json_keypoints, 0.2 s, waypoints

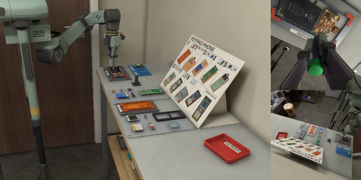R 531 -122 936, 0 0 -100, 33 -94 0, 6. Base. Camera 32 -1436 1420, 40 81 -42, 90 -43 3
{"arm": {"points": [530.9, -121.9, 1055.6, 526.3, -110.2, 935.6, 534.8, -134.4, 935.7]}, "base": [0.0, 0.0, 0.000]}

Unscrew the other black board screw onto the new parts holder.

{"arm": {"points": [530.6, -118.3, 1055.5, 532.1, -108.4, 935.5, 528.1, -128.4, 935.5]}, "base": [-0.6, 0.1, 0.000]}
